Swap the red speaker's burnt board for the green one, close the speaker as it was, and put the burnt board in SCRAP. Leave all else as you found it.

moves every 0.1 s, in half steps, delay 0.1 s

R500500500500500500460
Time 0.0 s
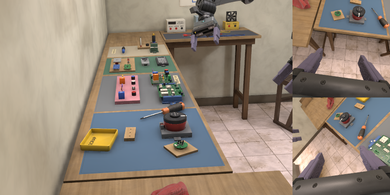C519 R557573623485562423417535544094e625526725 L604587524434575495499505600094e671480480

R503508497499498503460 L491502516503504503500
R507518491497494508460 L479506540507508506500
R511526489498492511500 L466512567511514511500
R511528489500494511500 L453514589515522518500
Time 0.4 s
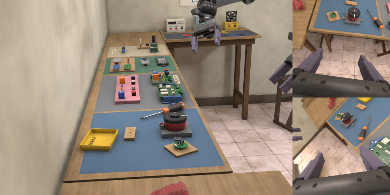C519 R559577622485561422414531541086e626527724 L599589532431572503505500600094e674486483

R510528487500494511464 L445514605519528521500
R510528487501494513500 L444514610521534520500
R510528487503494512500 L445514612519538521500
R511530489504496511500 L447514611518542523500
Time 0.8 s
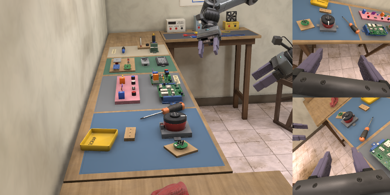C519 R561583619483560422410523537050e628528722 L587592555424558530529490595094e673500491

R511528489505496513500 L448514613516546524500
R511528489507498512500 L449514612514550525500
R508530488508498514500 L451514610512554525500
R508530488510498513500 L454514606508556525500
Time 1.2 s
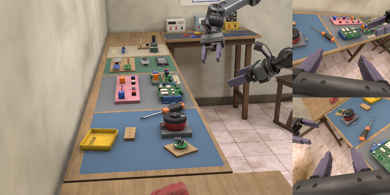C519 R564590616478562424407511535050e631529720 L574596583434537565567491573094e662514499

R509528490510500513500 L461514593502550523500
R507528491510500515500 L471512574498540518500
R508522493508500510500 L483508545497526510500
R505510496504500505500 L493504516
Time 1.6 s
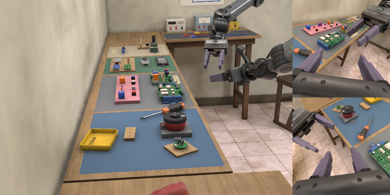C519 R565595615473564428406500535050e634531718 L568597596449531580584500554094e646522504

L499502503500504500500
L502502499
hold
hold
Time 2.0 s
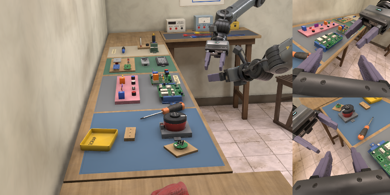C519 R565595615473564429406500535050e634531718 L568598596450531581585500553094e645522505

hold
B501501500
B504505500
B510513500
B518523500
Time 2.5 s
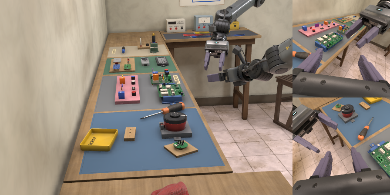C519 R564595613473565429406500535050e633531715 L567598594449531581585499553094e644522502

B525532500
B531539499
B535544499
B538548500
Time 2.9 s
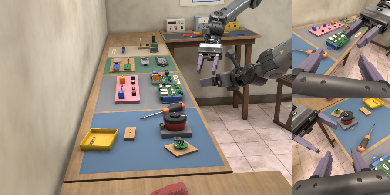C519 R552595595473564429407500536050e621531698 L555598577450531581585500553094e632522485

B540550500
B540551499
B539550499
B537547500
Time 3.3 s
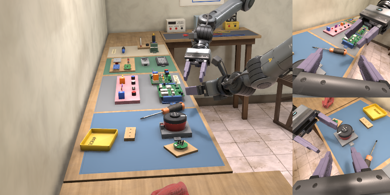C519 R534595569473564429407500536050e605531675 L537598550450531581585500553094e616522461

B534543500
B530537499
B525531499
B518523500
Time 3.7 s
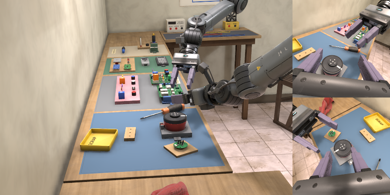C519 R524595554472564429407500536050e593531657 L526598535450531581585500553094e603522443

B510513500
B504505500
hold
hold
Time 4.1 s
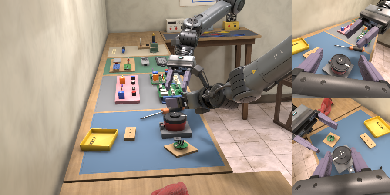C519 R521595550473565429407500536050e591531653 L524598532450531581585499553094e601522440

hold
hold
R496514484e486504492 L493518516
R493532471500502500500e472508483 L487536533500502500500
R489544461500504500500e460510475 L481548546
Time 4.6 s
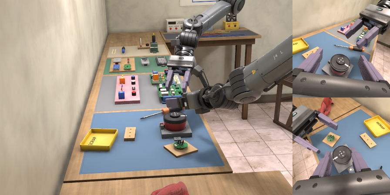C519 R521599547472564429407500536050e588532651 L523602535450531581585500552094e599525444

R490554459e454508471 L484558547500502500500
R495556470e459506473 L489562537e454526552
R497552486500502500500e469504482 L493560520e451516540
R500540496e479502489 L496546506
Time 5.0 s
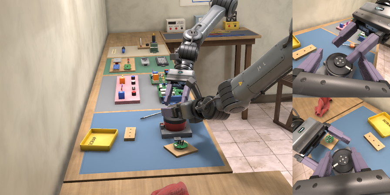C519 R519610541471564429407500538050e579533646 L519615543451530582586500552094e590531455

R502528499e484500493 L501532502
R501514502 L502516499
L499504498498502501500
R500500500
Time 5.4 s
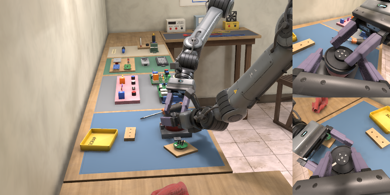C519 R519614541471564429408500538050e577533645 L520619543451531582586500551094e588532458

L500500500
R500500500500500500476 L503502501499500498478
hold
hold
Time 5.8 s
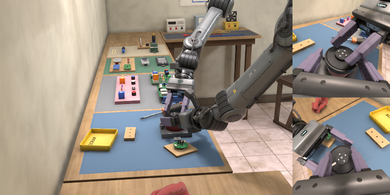C519 R519614541471564429408500538050e577533645 L520619543452531582586500551094e588532458

hold
hold
hold
hold
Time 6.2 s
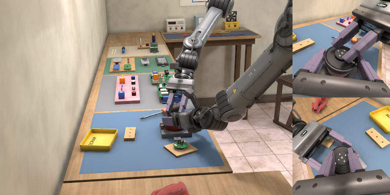C519 R519614540471564429408500538035e577533645 L520619543452531582586500551081e588532458

R500494500 L500504500
R500490500e489494511 L498508501
R499484498e484492513
R500480500e486492514
R503484501e489492515
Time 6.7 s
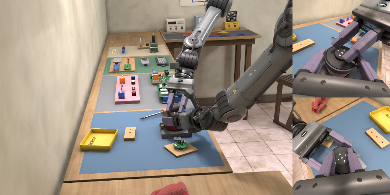C519 R519612540471564429408500538035e575532647 L519619543452531582586500551081e588532459

R501488502e489494511
hold
hold
hold
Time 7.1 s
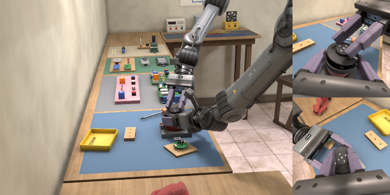C519 R519610540471564429408500538035e573531648 L519619543452531582586500551081e588532459

R493478503500502500500 L500504500
R480460510500508500500 L500500500
R446476527500522500500
R417504541500534500500
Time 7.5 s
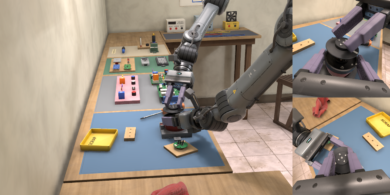C519 R516605542467564431409500542035e573530650 L519619543452531582586500551081e588532458

R399518548500540500500
R396526552500542500500
R396528553500542500500
R400532552500542500500
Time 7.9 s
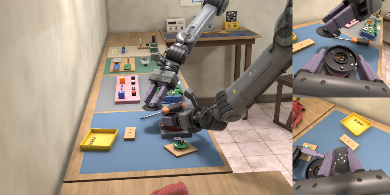C519 R494610552449564443426501567035e572532645 L519619543452531582586500551081e588532458

R414548544502536499500
R434564534502528499500
R463566521501518502500
R488558507
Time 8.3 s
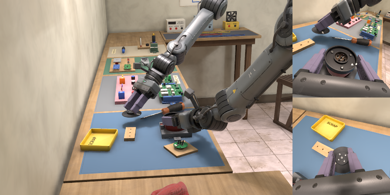C519 R476621561437565457445501583035e567534632 L519619543452531582586500551081e588532458

R501542502
R500522500
R500510500
hold
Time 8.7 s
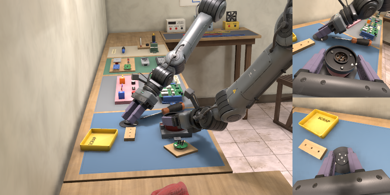C519 R476629562435564458446500584035e565535627 L519619543452531582586500551081e588532458

hold
R502504499501500497522
hold
hold
hold
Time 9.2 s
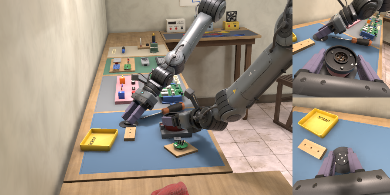C519 R476629562436565459446500584043e565535627 L519619543452531582586500551081e588532458

hold
hold
R500496500
R506480504e518502519
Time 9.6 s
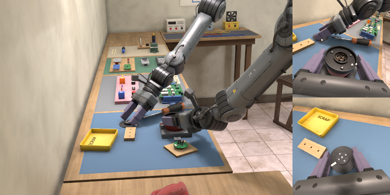C519 R476629562436565459446500584057e565534628 L519619543452531582586500551081e588532458

R517462511
R545462527
R571472543498502501500
R589482553
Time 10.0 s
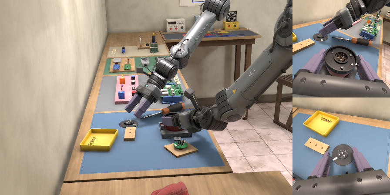C519 R485621567436565459446500584057e575534640 L519619543452531582586500551081e588532458

R592484554500502500500
R592486554
R591488552498502501500
R589488553e566470554
